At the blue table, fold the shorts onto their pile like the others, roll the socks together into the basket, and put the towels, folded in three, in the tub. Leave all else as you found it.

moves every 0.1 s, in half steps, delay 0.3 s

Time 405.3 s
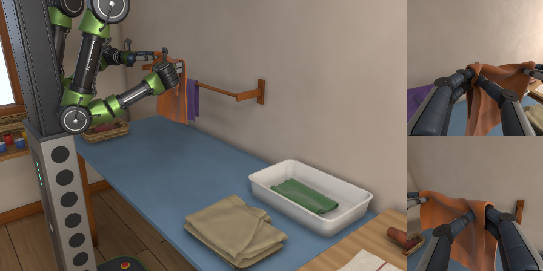C522 R470570624538503592592500462000t500494646i512506647m488505647e390592532 L443567663600502509509500400000t500507646i512494647m488494647e340593608

hold
hold
hold
hold
hold
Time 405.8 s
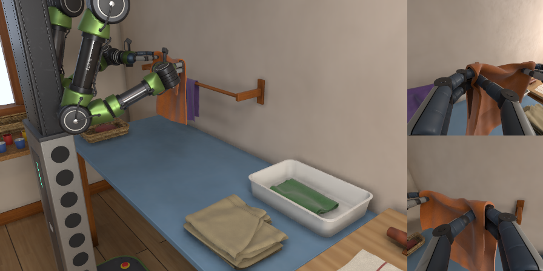C522 R470570624538503592592500462000t500494646i512506647m488505647e390592532 L443567663600502509509500400000t500507646i512494647m488494647e340593608

hold
R510518503496498501500 L506520503499500504500
R521540509492496503500 L515544508499502508500
R527570512487494504500 L521576511498506512500
R525592510485492506500 L519596511498508516500
R514606502483490508500 L509610507499512520500
R501610494481486507500 L498614502501514522500
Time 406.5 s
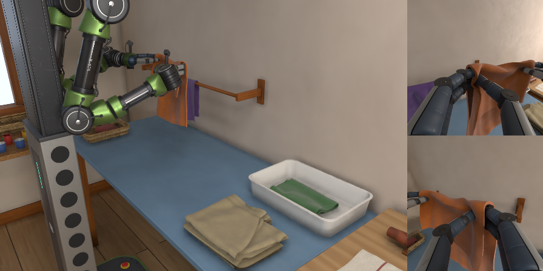C522 R473576625537507593593500463000t500494646i512506647m488505647e393593534 L445574664600506508508500400000t500507646i512494647m488494647e340594610

R491610491479486507500 L488616496501516522500
R488612488479486507500 L485616492501514522500
R486612488479486505500 L485616492501514522500
R486612486481488505500 L485614490501512520500
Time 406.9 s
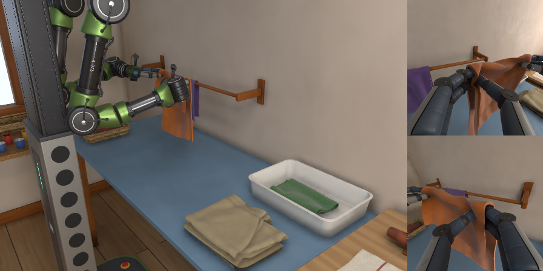C522 R474595625529518594595500470000t500494646i512506647m488505647e395594536 L446594665598517500500500400000t500507646i512494647m488494647e342595612

R488604488481490503500 L485608490501512518500
R490594488483492504500 L485598490502510516500
R489574490488492502500 L487578492500508514500t500469481
R491556493490494503500 L489558492500506512500
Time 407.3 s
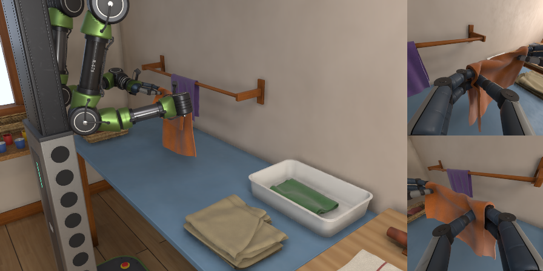C522 R472614623522530593597500477000t500494646i512506647m488505647e396595537 L443614663596529493492500400000t500507646i512494647m488494647e343595613

R493532495 L493534495
hold
R498504498
hold
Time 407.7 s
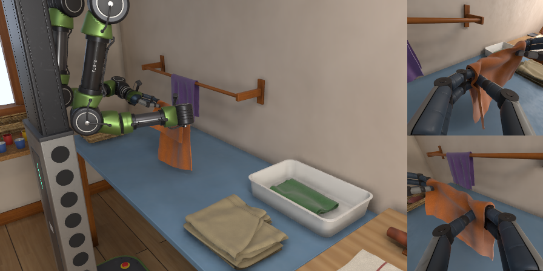C522 R471625622518536592598500481000t500494646i512506647m488505647e398595538 L441626662593535489488500401000t500507646i512494647m488494647e344596614

hold
hold
hold
hold
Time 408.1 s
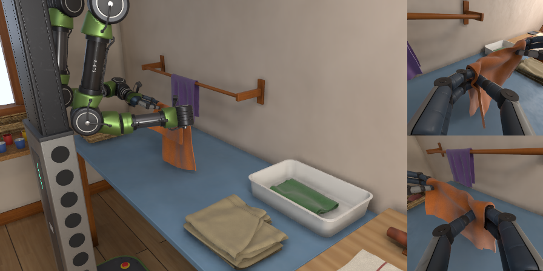C522 R470626622518536591598500481000t500494646i512506647m488505647e398595538 L441626662593536489488500401000t500507646i512494647m488494647e344596614

hold
hold
hold
hold
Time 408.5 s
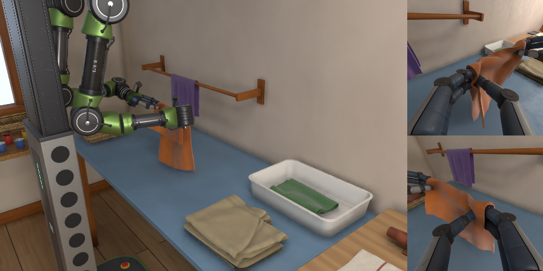C522 R470626622518536591598500481000t500494646i512506647m488505647e398595538 L441626662593536489488500401000t500507646i512494647m488494647e344596614

hold
hold
hold
hold
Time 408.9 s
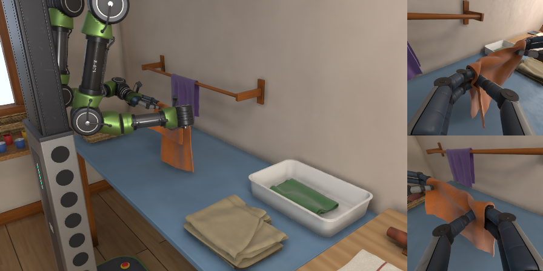C522 R470626622518536591598500481000t500494646i512506647m488505647e398595538 L441626662593536489488500401000t500507646i512494647m488494647e344596614

hold
hold
hold
hold
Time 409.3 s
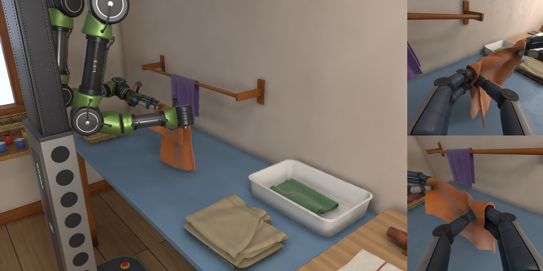C522 R470626622518536591598500481000t500494646i512506647m488505647e398595538 L441626662593536489488500401000t500507646i512494647m488494647e344596614

hold
hold
hold
hold
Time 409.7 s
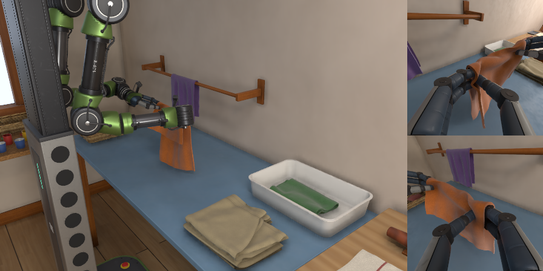C522 R470626622518536591598500481000t500494646i512506647m488505647e398595538 L441626662593536489488500401000t500507646i512494647m488494647e344596614

hold
R500512498500498500500 L500512502
R502526500498496500500 L500526502502502502500
R508540503496494499500 L505542507501506504500
R515546508496492497500 L512548512503510505500
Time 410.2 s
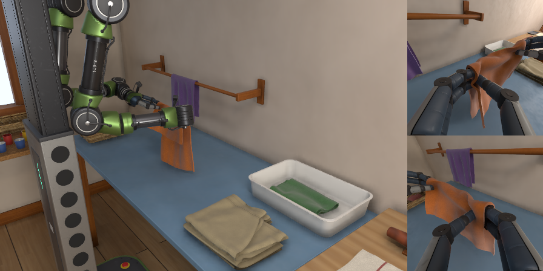C522 R470626622518536591598500481000t500494646i512506647m488505647e398595538 L441626662593536489488500401000t500507646i512494647m488494647e344596614

R528548518494490497500 L525550520504512503500
R539548526494488497500 L536546528506512503500
R544544531495486495500 L542544532506512503500
R544542531497486495500 L544542533506512503500
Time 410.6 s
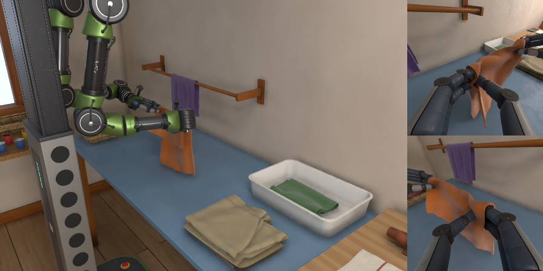C522 R472633623514538591599499485000t500494646i512506647m488505647e403597540 L442633663592538486485501401000t500507646i512494647m488494647e347597619

R542540530496488497500 L542542532504512503500
R542540528496490497500 L542540532504512503500
R542540528496490497500 L540538532504510503500
R542540528496490497500 L540538532504510503500
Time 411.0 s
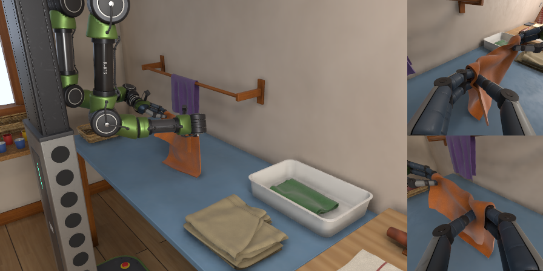C522 R479641628508540591600496493000t500494646i512506647m488505647e416599544 L450641668590539480477503403000t500507646i512494647m488494647e354599630

R544538529496490497500 L540538532504510503500
R544538531496490497500 L542538532506510503500
R544538531495490495500 L542538532505510505500
R544538531495490495500 L544538533505510505500
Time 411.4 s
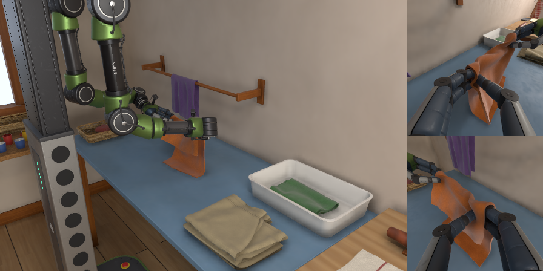C522 R487648633503541591600495499000t500494646i512506647m488505647e429600550 L457648674588540475471505404000t500507646i512494647m488495647e363600641

R544536531495490495500 L544536533506510503500
R544534531496492497500 L544536533506508503500
R542530528496492497500 L540532530504508503500
R539528526496492497500 L536528528504506503500
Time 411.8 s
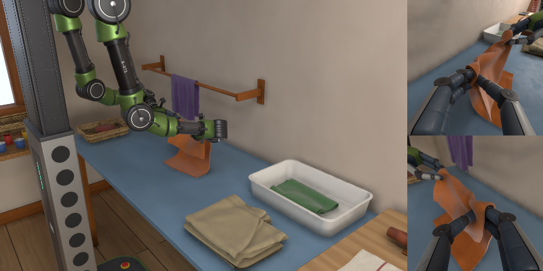C522 R495655639498543590600493505000t500494646i512506647m488505647e442598556 L465655680586543471465507407000t500507646i512494647m488495647e373597653

R531522521496494497500 L529522522504506503500
R522516515496496497500 L522516517504504503500
R511508508
hold
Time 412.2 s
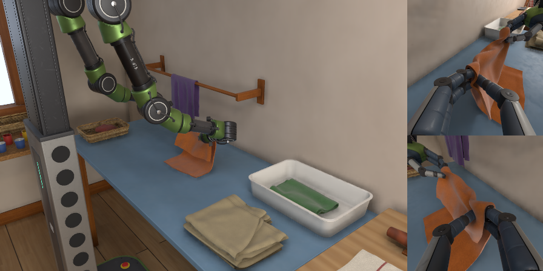C522 R502661644494545589599492511000t500494646i512506647m488505647e456593563 L472661685584544468460508409000t500507646i512494647m488495647e383593663

hold
hold
hold
hold
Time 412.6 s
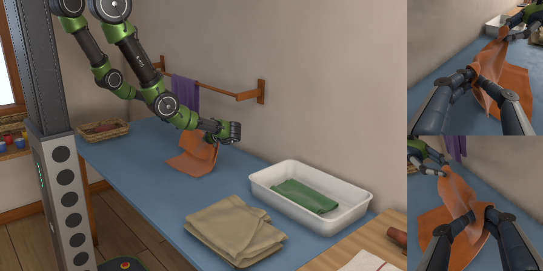C522 R505663646494546589599491512000t500494646i512506647m488505647e459592565 L474663687583545467459509409000t500507646i512494647m488495647e385591666

hold
hold
hold
hold
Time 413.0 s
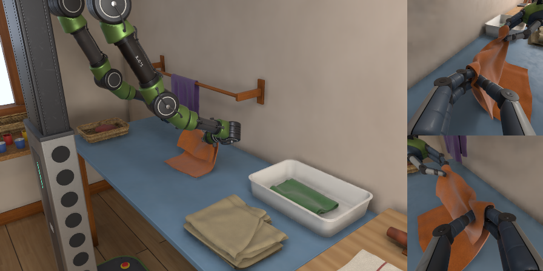C522 R504663646494546589599491512000t500494646i512506647m488505647e459592565 L474663687583545467459509409000t500507646i512494647m488495647e385591666

hold
hold
hold
hold
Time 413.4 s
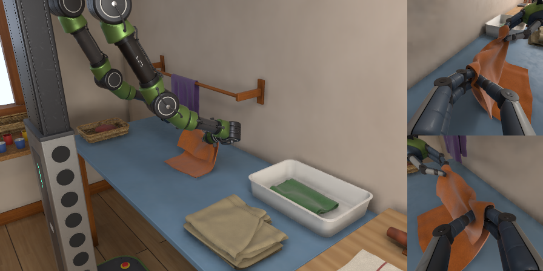C522 R504663646494546589599491512000t500494646i512506647m488505647e458592565 L474663687583545467459509409000t500507646i512494647m488495647e385591666

hold
R509502495500498498500 L509502493502502498500
R519506493501496496500 L518506488504506499500
R531518492499490490500 L522520487508512497500
R533528493498484486500 L516530488515518496500
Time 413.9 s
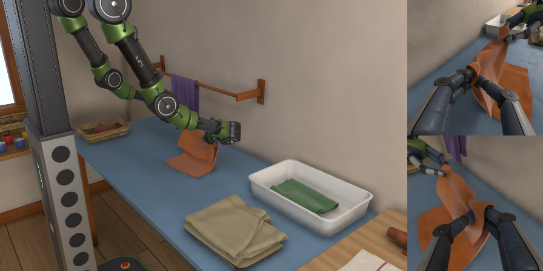C522 R504663646494546589599491512000t500494646i512506647m488505647e459592565 L474663687583545467459509409000t500507646i512494647m488495647e386591666

R521528493499478480500 L504530488523522495500
R505520491500472474500 L492520487527524494500
R486510486498470469500 L477510480529526492500
R473502478498470469500 L463502474530526490500
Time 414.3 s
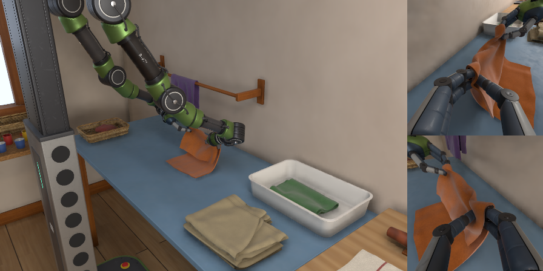C522 R509667645491546588597485518000t500495646i512506647m488505647e471584570 L478667685581546464453515413000t500507646i512494647m488495647e392587671

R463500474498470469500 L456500469530526490500
R466500473502470470500 L456500469530526490500
R469504475504468470500 L462504472528528488500
R473508478506468471500 L467510477528528488500
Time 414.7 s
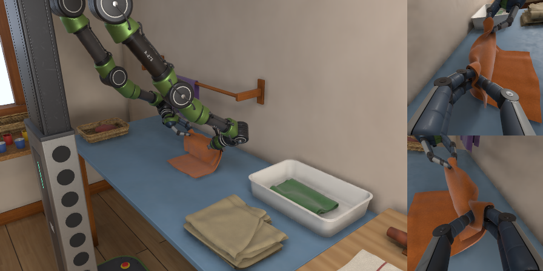C522 R508669642483549586589470535000t500495646i512506647m488505647e467587569 L474669682578548460442532425000t500507646i512494647m488495647e387591664

R477510480506468471500 L469512477526528486500
R475512478506470471500 L467512477526528486500
R475512478506470471500 L467512477526528486500
R473512476506468471500 L467514479526528486500
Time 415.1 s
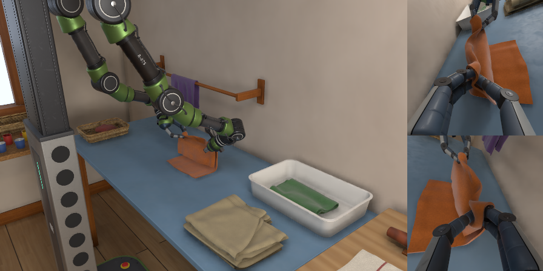C522 R502670638476550583574454549000t500495646i512506647m488505647e461590566 L468670677574550456433548443000t500507646i512494647m488495647e382595658

R475514478508468471500 L469516479526528486500
R477518478508468471500t500529481 L470518482524528485500
R479522481510470471500 L474520482524530485500
R481522481510470471500 L476522484522530485500
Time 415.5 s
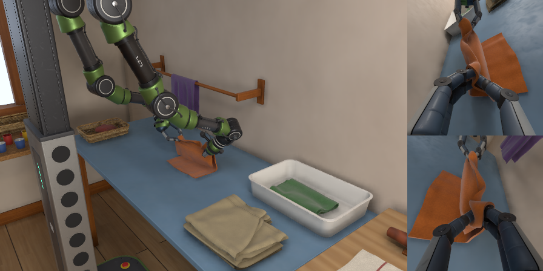C522 R498673635470551580554440559000t500495646i512506647m488505647e456593564 L463673673571551451430561463000t500507646i512494647m488496647e377597653

R483522481510472473500 L478522485522528485500
R482522483507474477500 L478522487520524485500
R486520486507478481500 L481518489516520488500
R489514490504484484500 L487514492513514492500
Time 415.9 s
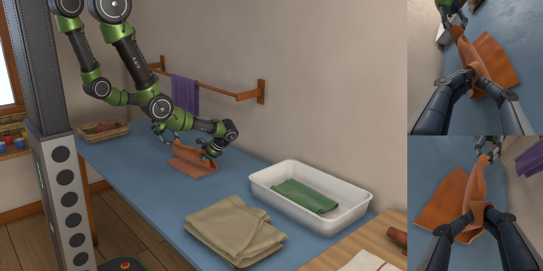C522 R494676632464552577532429563000t500495646i512506647m488505647e452594563 L458677670566552446431571484000t500506646i512494647m488496647e375598651

R493508493 L492508497509508495500
hold
R498500498 L496500499
hold
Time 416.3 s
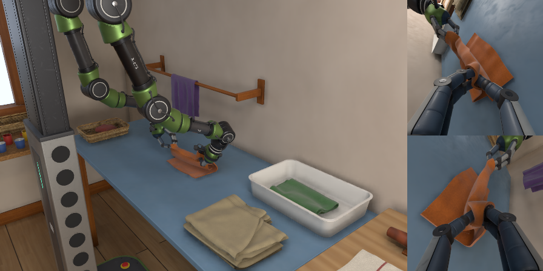C522 R492680630460553574516424563000t500495645i512506647m488505647e450595562 L456680668563553443436576499000t500506646i512494647m488496647e373598649

hold
R504490501499504504500 L503490505495496503500
R506480501497510510500 L511480508491494507500
R512470502494516515500 L522470513486490510500
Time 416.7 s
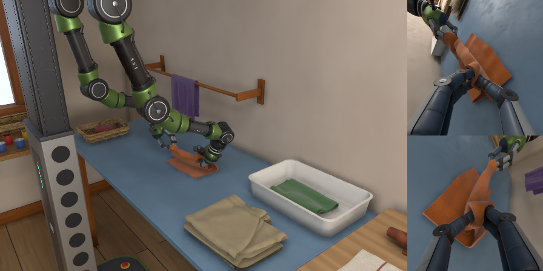C522 R491680629460554574515424563000t500495645i512506647m488505647e450595562 L455680668563553444436577501000t500506646i512494647m488496647e373598649

R516464504491522521500 L530466516482486512500
R521462507491524523500 L536464519480484513500
R523464507490524525500 L537466522480484515500
R525468508492524525500 L539470524482484514500
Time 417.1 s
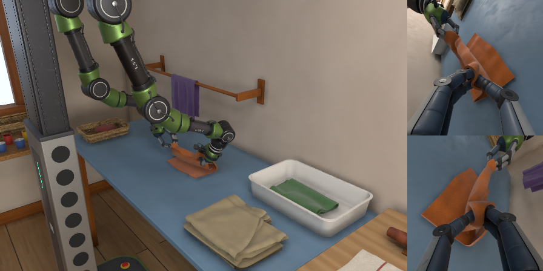C522 R492677630461553575523426564000t500495645i512506647m488505647e451595562 L458677669563553443433574495000t500506646i512494647m488496647e376597651

R525472510492524525500 L541474524482484512500
R527474510494524525500 L541480522482484510500
R529476512494522525500 L543480524483482508500
R532478513494522527500 L543482524483482508500
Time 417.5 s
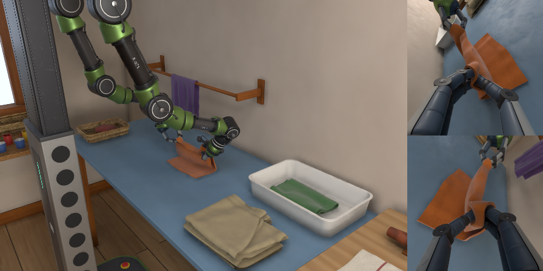C522 R497672631464552578542434563000t500495645i512506647m488505647e455593563 L465672673564551443429567480000t500506646i512494647m488496647e383595657

R534480515494522525500 L545484527485482508500
R534484515495522523500 L543488524485484508500
R531488513495520521500 L539490524487486506500
R525490510495516518500 L532494519489490504500
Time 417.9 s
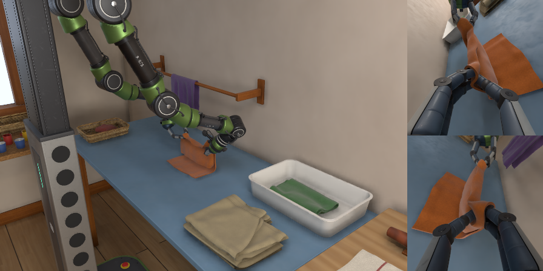C522 R502668634467549581559444558000t500495645i512506647m488505647e463590566 L472669677568549445428561466000t500506646i512494647m488496647e390590664

R519492507498512514500 L522496513492492503500
R510494503 L513496508
R504496501
hold
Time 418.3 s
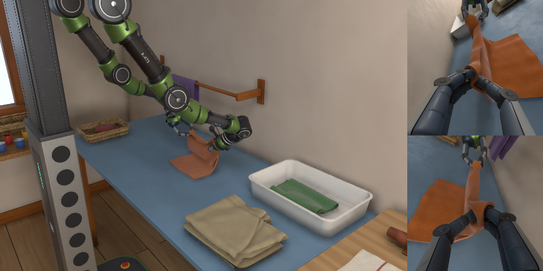C522 R508666637471548583572454552000t500495645i512506647m488505647e470585569 L479668681570547446429555456000t500506646i512494647m488496647e399584671

hold
hold
hold
hold
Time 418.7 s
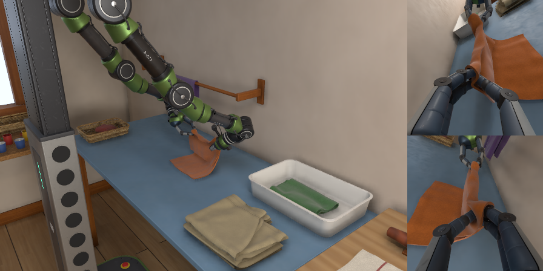C522 R509666637471547583574456551000t500495645i512506647m488505647e472584569 L481668682571547447430554454000t500506646i512494647m488496647e400583673

hold
hold
hold
hold
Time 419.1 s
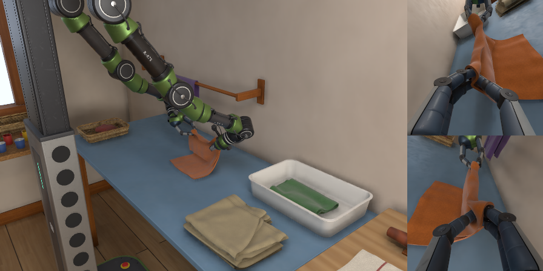C522 R509666637471547583574456551000t500495645i512506647m488505647e472584569 L481668682571547447430554454000t500506646i512494647m488496647e400583673

hold
hold
hold
R495504491501494494500 L491504493504502499500
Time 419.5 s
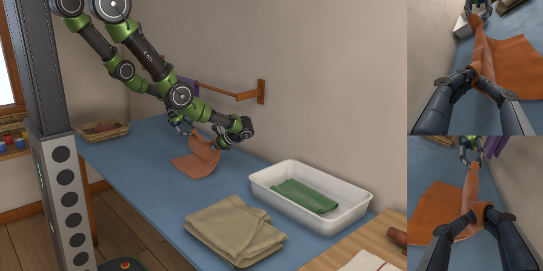C522 R509666637471547583574456551000t500495645i512506647m488505647e472584569 L481668682571547447430554454000t500506646i512494647m488496647e400583673

R490512484502488486500 L486510486508508497500
R479518477503480478500 L475516476513514494500
R470520473506474471500 L468518471518520490500
R462522470509470467500 L460518468520522489500
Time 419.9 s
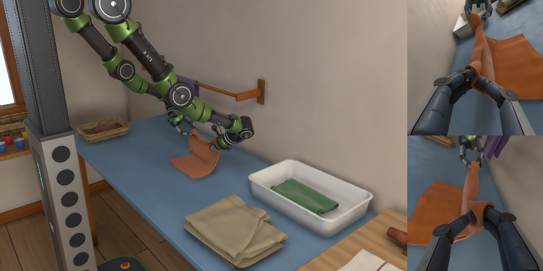C522 R509666637470547583572454552000t500495645i512506647m488505647e471585569 L481669681570547447430555455000t500506646i512494647m488496647e399584671

R458520470511470465500 L458518470522524487500
R458522470511470465500 L458518472522524485500
R458522472513470466500 L457520474525526483500
R462526472513470466500 L457524476525526481500
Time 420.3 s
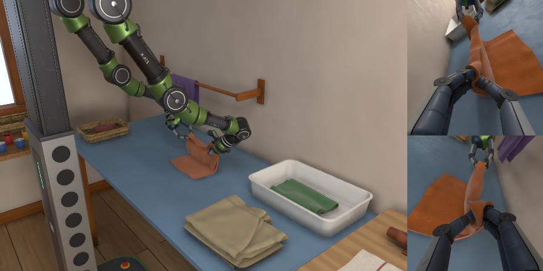C522 R504671632466549580555441559000t500495645i512506647m488505647e463590566 L475672676567549444428563469000t500506646i512494647m488496647e393589665

R462528472513470468500 L459526476525528479500
R463532474513470468500 L461530478525528479500
R467534477513470468500 L465532479525528479500
R473536480513474469500 L466534481523526481500
